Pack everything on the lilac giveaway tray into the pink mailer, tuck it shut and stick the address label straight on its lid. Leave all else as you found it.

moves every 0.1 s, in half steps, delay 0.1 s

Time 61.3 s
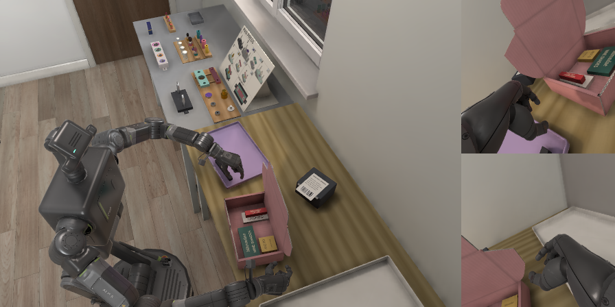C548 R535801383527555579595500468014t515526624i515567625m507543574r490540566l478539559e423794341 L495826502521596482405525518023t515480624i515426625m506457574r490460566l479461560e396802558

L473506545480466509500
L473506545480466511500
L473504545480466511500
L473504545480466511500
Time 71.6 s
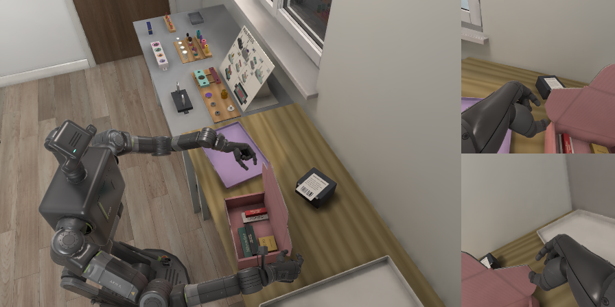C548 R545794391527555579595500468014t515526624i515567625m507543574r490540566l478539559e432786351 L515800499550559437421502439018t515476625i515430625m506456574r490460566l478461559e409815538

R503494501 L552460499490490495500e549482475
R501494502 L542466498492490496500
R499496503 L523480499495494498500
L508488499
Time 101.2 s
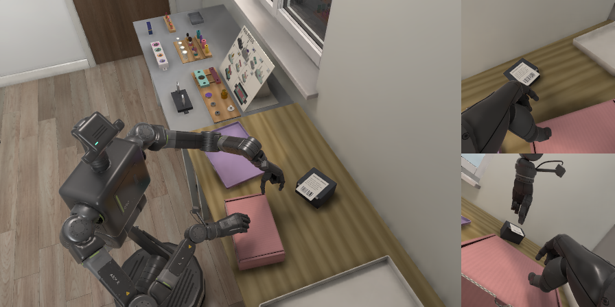C548 R505813431549583527579445527017t515524624i515569625m506543574r490540565l479539559e420792344 L535805467498593462406485469036t515489625i515419626m507456574r490460566l478461559e467797529

R497498497t500504500i500497500m500500499r500501500l500501500 L500498500t500491500i500512500
Rt499497500i499503500m500500501r500500501l500500501 Lt500491500i500512500
Lt500491500i500506500
Ri500502500 Lt500500499i500503499
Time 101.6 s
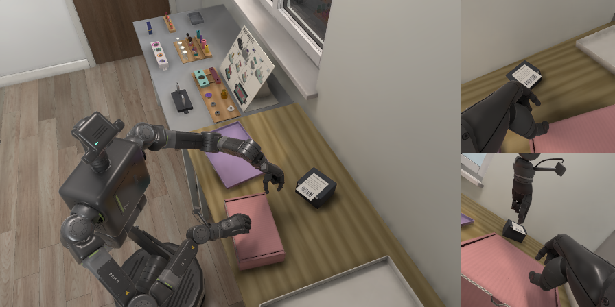C548 R504813431548584527579446528016t515525624i515569625m506543574r490540566l479539560e420791343 L535805467499593463406486469019t515478625i515432626m507456574r490460566l478461559e467797529

Rt500499500 Lt500496499i500508499m500500499r500500499
R498498501 Lt500497500i500502500m500500501r500499500
Lr500499500
Lt500496500r500500501
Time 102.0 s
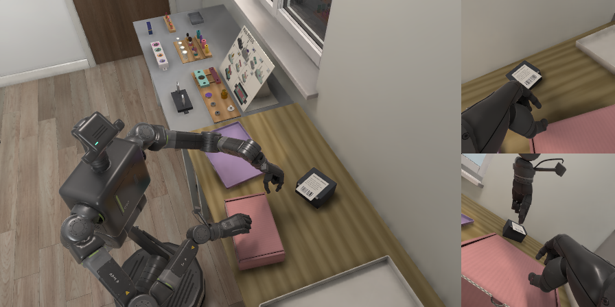C548 R504813431548584527579446528018t515524624i515570625m506543575r490540566l479539560e420791343 L535805467499593463406486469014t515474624i516435625m507456574r490459566l478461559e467797529

Lt500497499i500504499m500500499r500500499
Lt500498500i499500500m499500500r500501500
hold
R497498497 L497496497
R496498495500502500500 L497496492i500499500 B500500502
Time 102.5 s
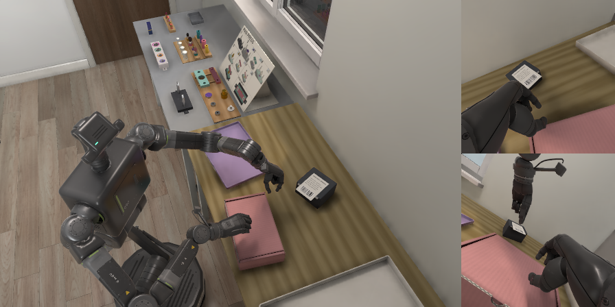C548 R504813431548584527579446528018t515524624i515570625m506543575r490540566l479539560e420791343 L535805467499593463406486469011t515472624i515435625m506456574r490460566l478461559e467797529

R494498489 L497496486500502500500 B501500505
R492498484500504500500 L496498482500504500500 B501500509
R490498478500506500500 L497498473500506500500 B502500512
R490498476500506500500 L497498467500506500500 B502501514
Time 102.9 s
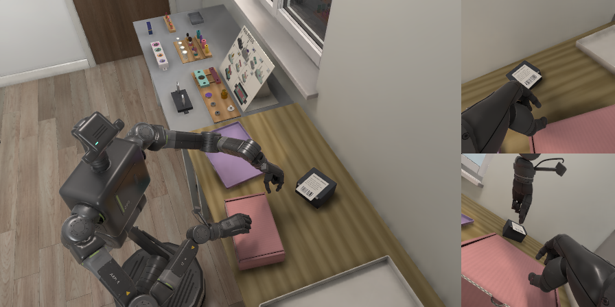C548 R504813431548584527579446528018t515524624i515570625m506543575r490540566l479539560e421792343 L535805467498593463406486469011t515472625i515435625m506456575r490460566l478461559e467797528

R488498470500506500500 L497496461499506498500 B502501516
R486498467500508500500 L497498459499508498500 B502500518
R484496465502510499500 L495498455500508500500 B503500520
R485498461500510500500 L496496451502510499500 B503501522
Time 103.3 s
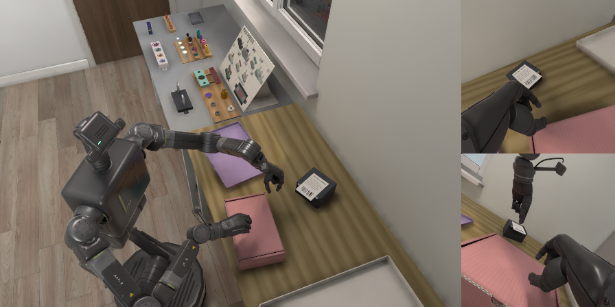C548 R504813431548584527580446528018t515524624i515570625m506543575r490540566l479539560e424793341 L535805467499593463406486469011t515472625i515435625m506456575r490460566l478461559e466797528

R486498460500508500500 L497496448500510500500 B503501522
R485498461500510500500e476496474 L498498450500510500500 B503500523
R484498459500510500500 L497498448500510500500 B503500523
R482498460500510500500 L496498446500510500500 B503501523
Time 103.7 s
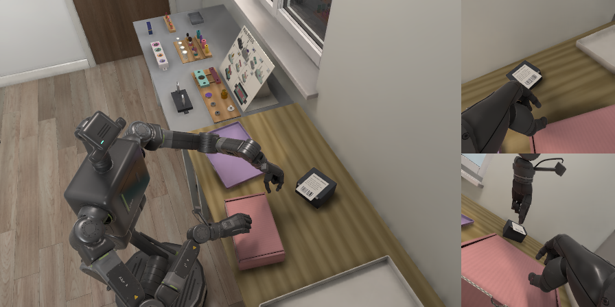C548 R505813431548584527580446527018t515524624i515570625m506543575r490540566l479539560e428792339 L535805467498593463406486468011t515472625i515435625m506456575r490460566l478461559e464797526

R485498461499510498500 L495496449499508498500 B503501522
R486498465499508498500 L496498453499508498500 B503501522
R486498467500508500500 L498498456500508500500 B502500520
R487498468500508500500 L498498463500508500500 B502500517
